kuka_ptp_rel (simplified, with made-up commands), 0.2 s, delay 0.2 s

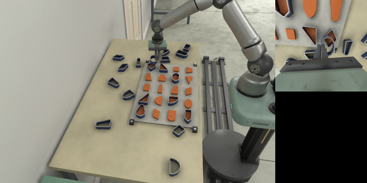R joints 36 40 28 90 -22 55 -102, 584 -169 79, 1 -1 -100, 98 18 0, 3. Torso joints 507. Base. Camera 441 1004 915, 17 -70 -69, -98 -19 -5

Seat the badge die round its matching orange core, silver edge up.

PTP_REL {A1 -1.91, A2 -4.53, A3 0.54, A4 7.70, A5 0.75, A6 -3.75, A7 4.78}
GRIP(0.4)
